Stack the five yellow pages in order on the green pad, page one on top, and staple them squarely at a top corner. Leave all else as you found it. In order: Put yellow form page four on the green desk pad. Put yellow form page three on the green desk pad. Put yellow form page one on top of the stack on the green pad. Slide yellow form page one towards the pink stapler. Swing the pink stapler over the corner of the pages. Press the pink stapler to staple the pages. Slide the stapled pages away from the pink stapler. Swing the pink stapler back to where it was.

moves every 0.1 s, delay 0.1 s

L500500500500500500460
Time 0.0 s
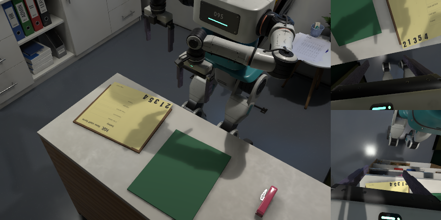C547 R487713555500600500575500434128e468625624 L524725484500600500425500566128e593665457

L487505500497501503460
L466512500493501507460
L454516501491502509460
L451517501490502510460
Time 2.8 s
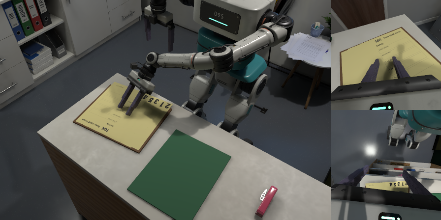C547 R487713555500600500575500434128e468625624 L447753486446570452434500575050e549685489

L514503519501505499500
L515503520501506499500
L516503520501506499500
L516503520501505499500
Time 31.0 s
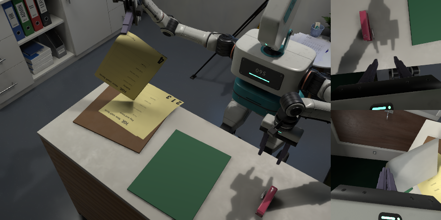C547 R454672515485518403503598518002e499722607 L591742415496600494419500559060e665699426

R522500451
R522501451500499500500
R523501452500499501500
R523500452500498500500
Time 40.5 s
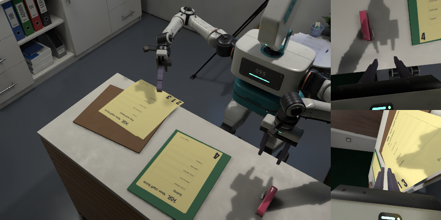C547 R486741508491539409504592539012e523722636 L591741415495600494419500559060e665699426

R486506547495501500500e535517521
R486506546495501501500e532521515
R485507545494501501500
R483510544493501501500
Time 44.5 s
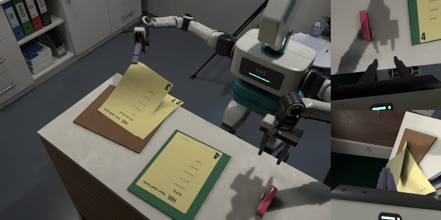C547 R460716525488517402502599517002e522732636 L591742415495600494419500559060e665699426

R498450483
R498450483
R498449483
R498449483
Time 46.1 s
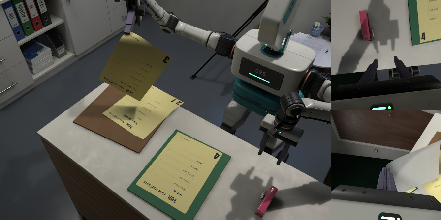C547 R458669509488517402502599517002e500717607 L591742415495600494419500559060e665699426

R520502447
R521501449500499500500
R521500450
R521500450
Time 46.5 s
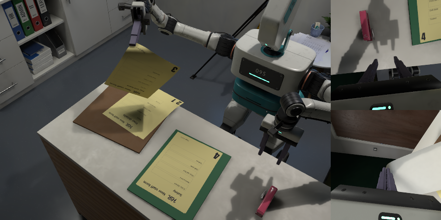C547 R466669488489518402502598518002e497713598 L591742415496600494419500559060e665699426

R521500450500499500500e496488472
R522501450e497488470
R521501450499499500500e499487470
R521501450e500489466
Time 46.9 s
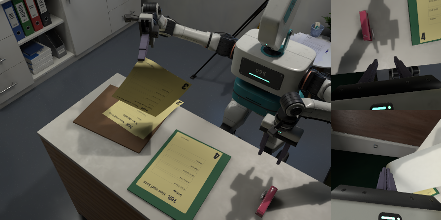C547 R475670465490518402502598518002e495708585 L591741415495600494419500559060e665699426

R521499451500499500500e502489463
R521500450500499500500e505487462
R521500451e507489462
R521500451499499500500e509490460
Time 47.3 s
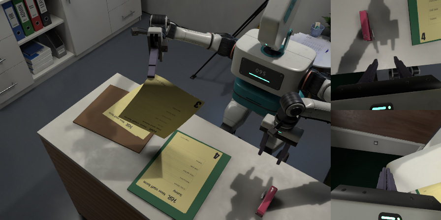C547 R485670443492518402502598518002e496703569 L591742415496600494419500559060e665699426

R521500450
R521500450500499500500
R521501450
R520502452
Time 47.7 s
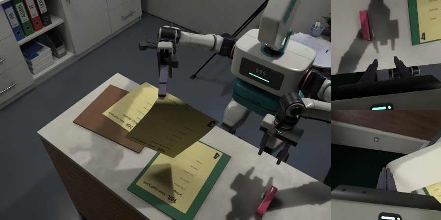C547 R494670420494518402502598518002e501698550 L591742415496600494419500559060e665699426

R520504463500500500500
R518508480500499500500
R511512512501499500500
R504517540502500500500
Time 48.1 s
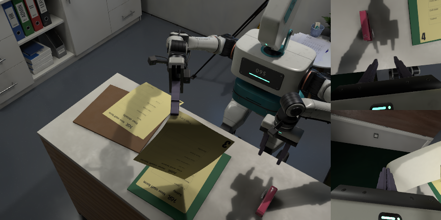C547 R503672404495518402501598518002e509697536 L591742414495600494419500559060e665699426

R502519553503500500500
R503522552504499500500
R503526550505499500500
R502531548506499499500
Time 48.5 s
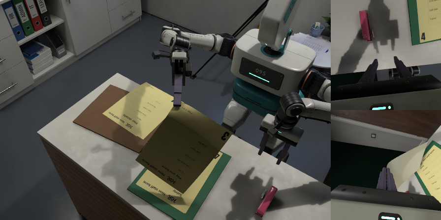C547 R505680424494521402501598521002e499700556 L591742415495600494419500559060e665699426

R502535546506499499500e491512544
R502538543507500500500
R502540541507500500500
R502543539508499499500
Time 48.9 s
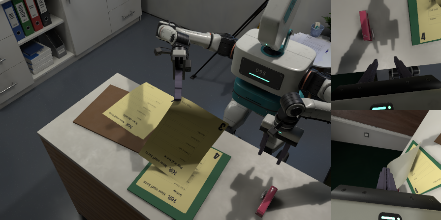C547 R506695444494529404501596529002e494706575 L591742415495600494419500559060e665699426

R501546536508499499500
R501548532507500500500
R502549529507500500500
R502549527507500499500
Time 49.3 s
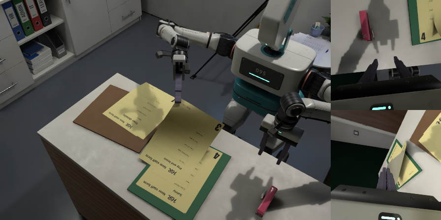C547 R507715459495538408502592538002e494715591 L591742415495600494419500559060e665699426

R501551525507500499500
R501552522506500500500
R501551515505500500500e506509517
R500547505504500500500
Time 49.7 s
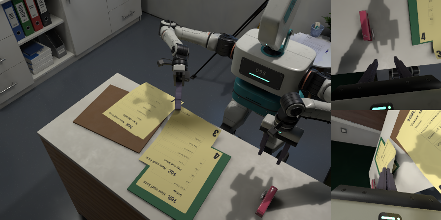C547 R508737471495546412503589546002e497722602 L591742415495600494419500559060e665699426

R499529484503500500500
R499512465
R498503456501500500500
R497500456
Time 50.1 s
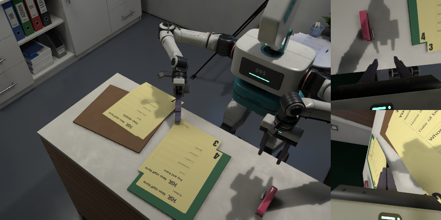C547 R507751464495550414503586550002e495723596 L591742415495600494419500559060e665699426

R497499456e494495456
R498500459e497494460
R498499474
hold
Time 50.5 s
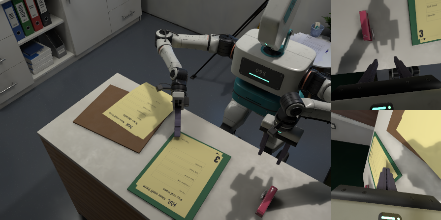C547 R506751445496551414503586551002e492721576 L591742415496600494419500559060e665699426

hold
hold
R500500500
R500500501
R501500506
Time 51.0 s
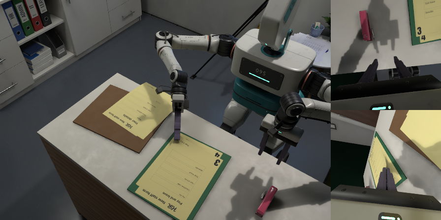C547 R506751443495550414503587550002e492721574 L591742415495600494419500559060e665699426

R501500511500499500500
R501500513
R501500512
R501501507
